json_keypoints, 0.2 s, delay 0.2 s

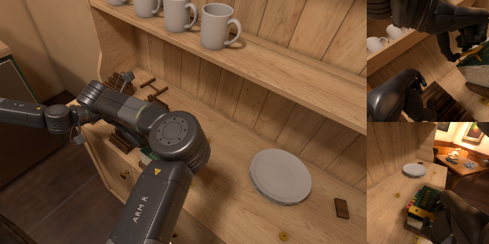R 465 -2 133, 41 -6 -91, -15 -99 0, 6, tips 18 32 107, 18 60 108, 6 45 63, -10 43 56, -22 42 51. L 505 134 112, 57 -31 -76, -67 36 -64, 20, tips 17 -22 106, 17 -72 108, 6 -43 75, -10 -40 66, -21 -39 60. Base. Camera 120 -296 726, 57 31 -76, 51 -86 3
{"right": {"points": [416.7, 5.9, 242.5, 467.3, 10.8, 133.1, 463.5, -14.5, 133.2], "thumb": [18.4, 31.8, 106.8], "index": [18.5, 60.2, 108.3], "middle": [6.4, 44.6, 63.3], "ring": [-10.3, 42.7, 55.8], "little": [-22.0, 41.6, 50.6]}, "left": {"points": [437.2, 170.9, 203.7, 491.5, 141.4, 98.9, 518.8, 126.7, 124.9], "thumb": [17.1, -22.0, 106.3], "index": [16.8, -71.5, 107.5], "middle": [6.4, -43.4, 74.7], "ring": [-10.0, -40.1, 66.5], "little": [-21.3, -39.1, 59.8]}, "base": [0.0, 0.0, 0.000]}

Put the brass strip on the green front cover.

{"right": {"points": [414.1, 2.4, 234.1, 465.5, 5.2, 125.2, 462.7, -14.6, 125.2], "thumb": [19.0, 39.9, 102.6], "index": [19.9, 51.4, 103.5], "middle": [6.4, 44.6, 63.9], "ring": [-10.7, 43.1, 56.3], "little": [-20.9, 41.0, 51.4]}, "left": {"points": [437.4, 171.1, 203.5, 491.9, 141.6, 98.7, 519.0, 127.0, 124.7], "thumb": [17.2, -22.0, 106.3], "index": [16.8, -71.8, 107.5], "middle": [6.4, -44.1, 74.2], "ring": [-10.0, -40.1, 66.6], "little": [-20.6, -38.6, 59.3]}, "base": [0.0, -0.1, 0.000]}
